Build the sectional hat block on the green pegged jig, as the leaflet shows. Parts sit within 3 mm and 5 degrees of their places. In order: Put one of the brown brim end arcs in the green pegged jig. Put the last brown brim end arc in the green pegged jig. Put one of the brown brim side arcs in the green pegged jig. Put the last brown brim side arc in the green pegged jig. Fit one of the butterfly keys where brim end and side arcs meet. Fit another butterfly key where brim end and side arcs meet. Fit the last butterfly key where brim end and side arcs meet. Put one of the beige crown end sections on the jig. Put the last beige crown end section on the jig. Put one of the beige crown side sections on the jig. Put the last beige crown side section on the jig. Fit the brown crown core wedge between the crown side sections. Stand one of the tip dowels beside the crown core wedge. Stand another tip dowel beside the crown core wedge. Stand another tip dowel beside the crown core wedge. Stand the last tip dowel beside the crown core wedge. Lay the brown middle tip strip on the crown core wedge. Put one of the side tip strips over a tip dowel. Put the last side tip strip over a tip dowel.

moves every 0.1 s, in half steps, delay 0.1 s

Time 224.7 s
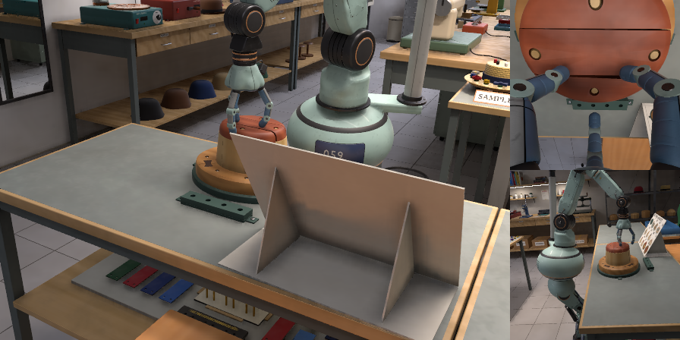C523 R496605572501600503550502414075t500458648i537520648m454526649e545484609

Ri500502498
Ri499502498
Rt500499501i498501499
Ri499499500m500500499
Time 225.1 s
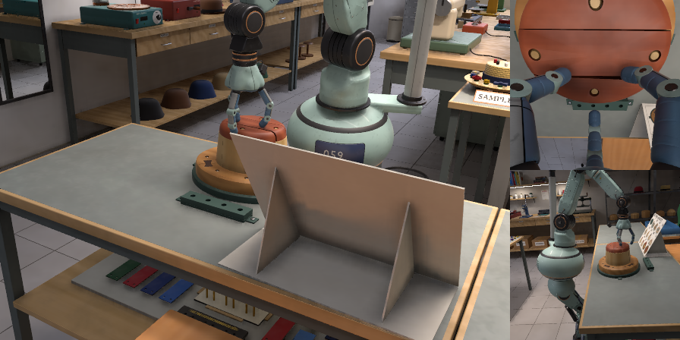C523 R496605572501600503550502414072t500458647i536522646m458524648e545484609

Ri499499501m499501498
R500498500t500491500i507503501
R500484498500496500500t500479500i518510501m489507499
R495470491498490500500t500469499i527515500m479513499
R481468470498466500500t500477500i523513500m480512500
R466472446498440500500t500486499m487508499
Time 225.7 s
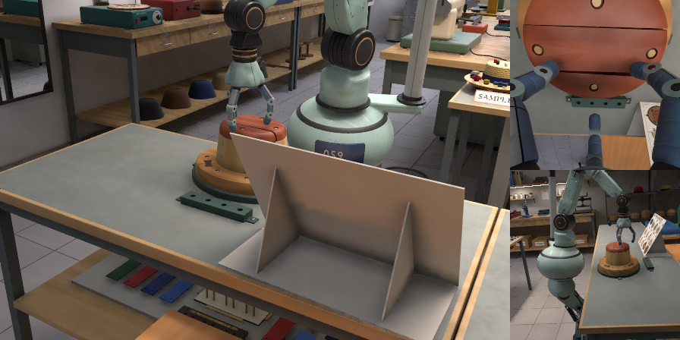C523 R495601571501600502556501417115t500433647i556533648m443533648e545483610

R456484427498422500500
R450498420498414500500
R452510422496416500500
R457516433496426500500
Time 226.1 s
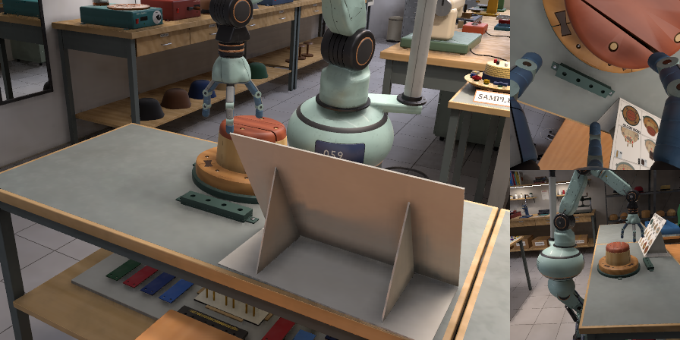C523 R485599555500600502593501462134t500425646i565538647m435538647e537490601

R471520453496446500500
R483520472498468500500
R493512487498486502500
hold
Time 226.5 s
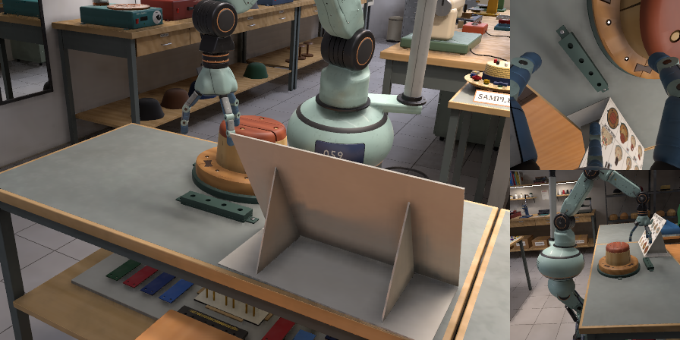C523 R479602546501600501600499497134t500425646i565538647m435538647e533495596

R500500500
hold
R500502500
R498510502500502500500
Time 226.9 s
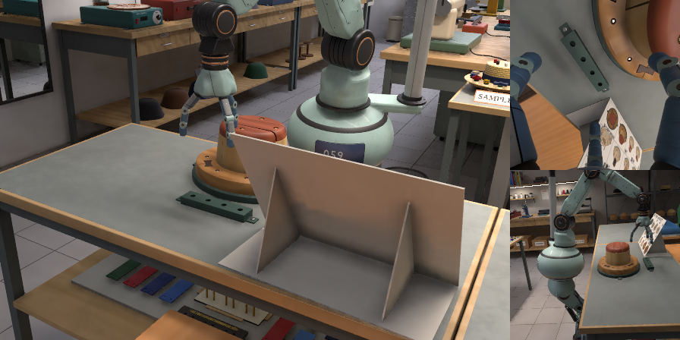C523 R479603546500600500600500497134t500425646i565538647m435538647e533495596

R498518502
R498528502500502500500
R500532500
R500528500
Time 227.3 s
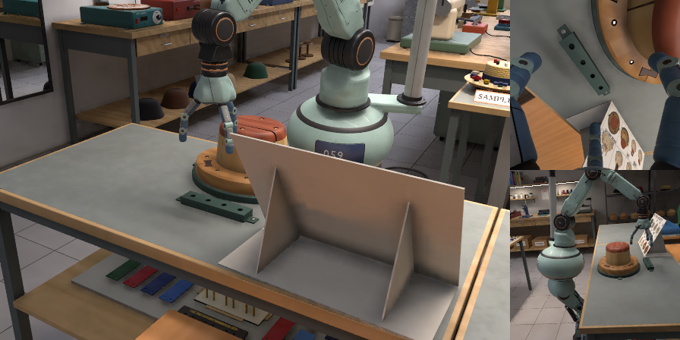C523 R479608546500600500600500496134t500425646i565538647m435538647e531497594

R500524500
hold
R500504500
hold
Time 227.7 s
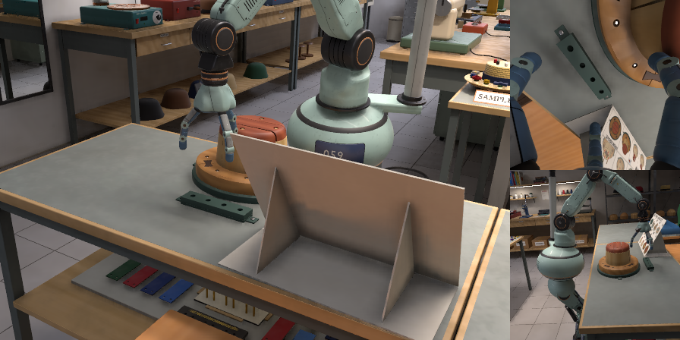C523 R479611546500600500600500496134t500425646i565538647m435538647e530498593

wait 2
R500500502
R502500504
R504500504
R504500504
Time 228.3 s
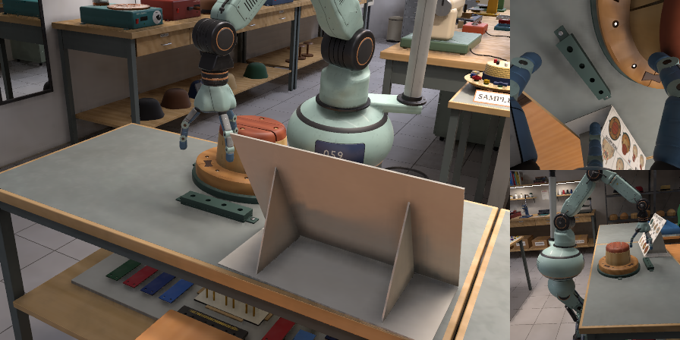C523 R479611547500600500600500496134t500425646i565538647m435538647e530498593

R504500504
R502500504
R502500504
R504500504
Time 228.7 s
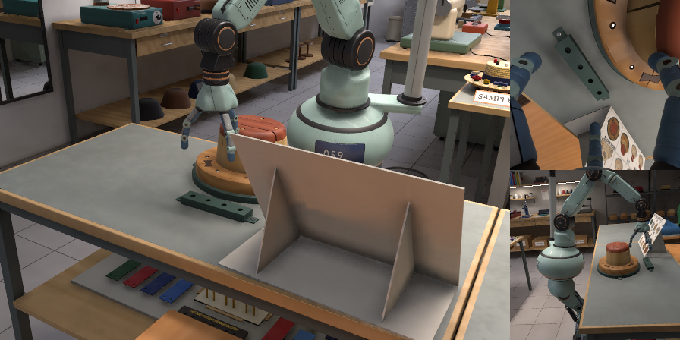C523 R480611548500600500600500496134t500425646i565538647m435538647e531497594

hold
Ri500500499
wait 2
R498488498
R495476493
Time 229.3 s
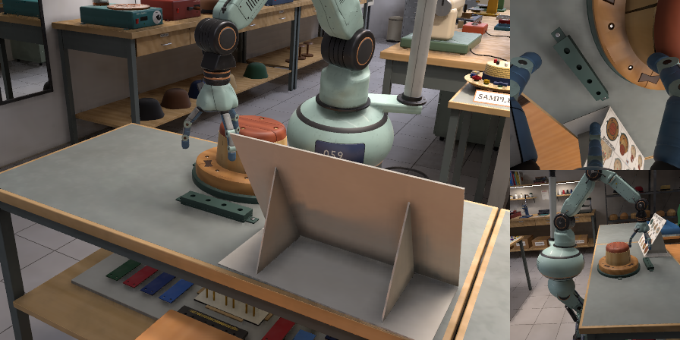C523 R480611548500600500600500496134t500425646i564537647m435538647e531497594

R493468489
R491464487
R493466487
R493472489
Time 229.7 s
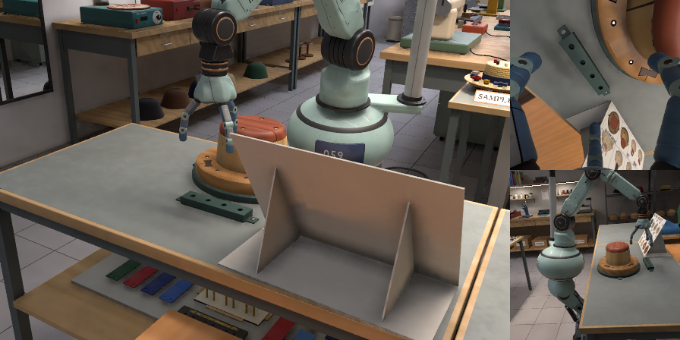C523 R479605546500600500600500496134t500425646i565537646m435538647e532496595

R496484496
hold
R500500500
hold
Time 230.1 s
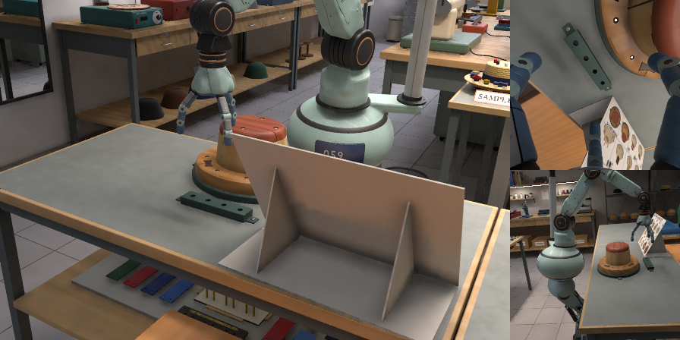C523 R478601545500600500600500496134t500425646i565537646m435538647e532495595

R500498500t500506500i495497500m505497500
R500486500m509495500
R500472502i495497500m504498500
R503452512t500502500i495497500m504498500
R503438525
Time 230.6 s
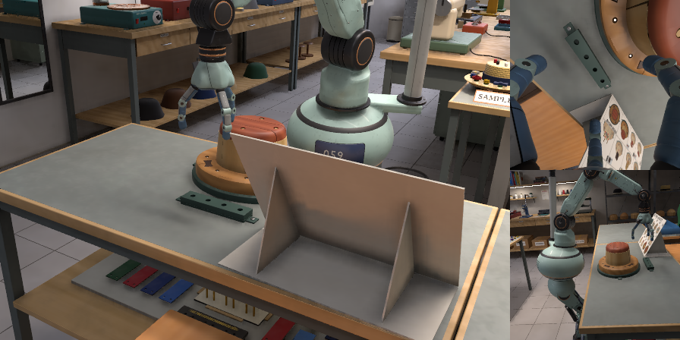C523 R478597545500600500600500496121t500431646i559534646m441534647e533494596

R504436537t500502500m502498500
R505442543t500503500
R506456537t500501500i497498500m502498500
R503470526t500507501i489493501m512493501
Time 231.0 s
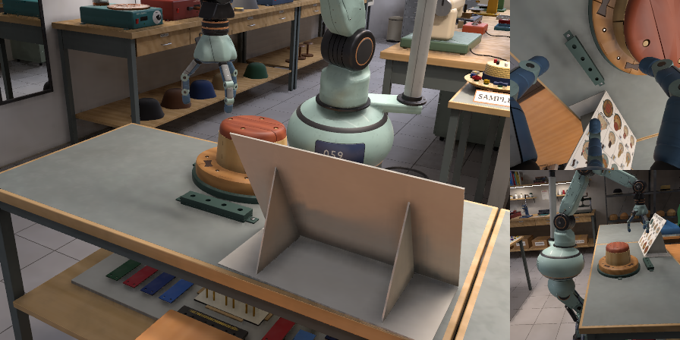C523 R479583554500600500600500496114t500433646i556532646m443532647e540487605

R500488514t500503501i496498501m505498501
R500498504t500501500i503502500m498502500
hold
hold
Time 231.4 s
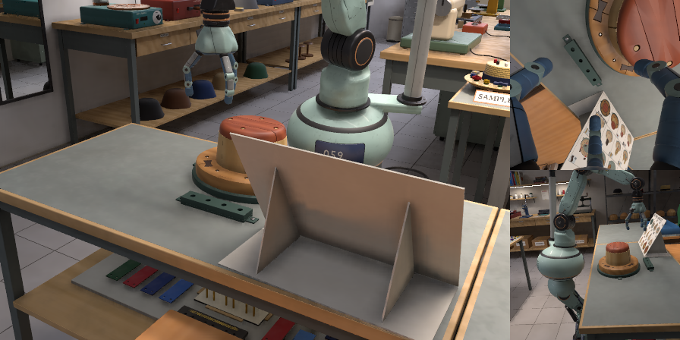C523 R479581555500600500600500496110t500436647i554531647m446532647e541486607

hold
hold
hold
hold
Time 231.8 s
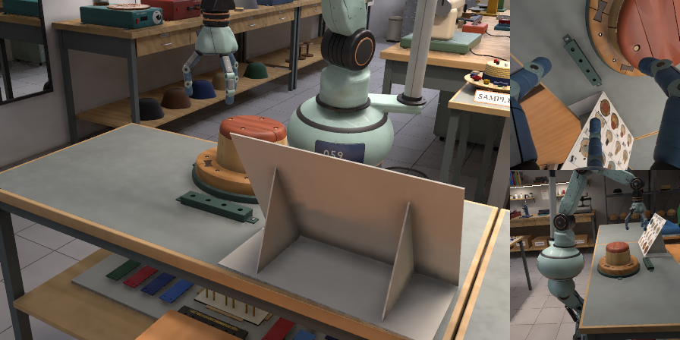C523 R479581555500600500600500496113t500435647i556532647m444532647e541486607

hold
hold
hold
hold
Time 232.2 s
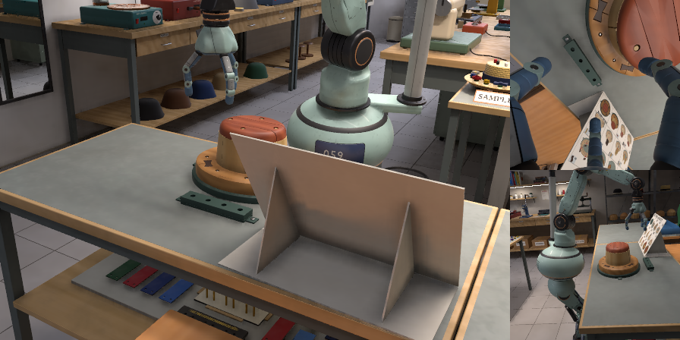C523 R479581555500600500600500496113t500435647i556532647m444532647e541486607

done
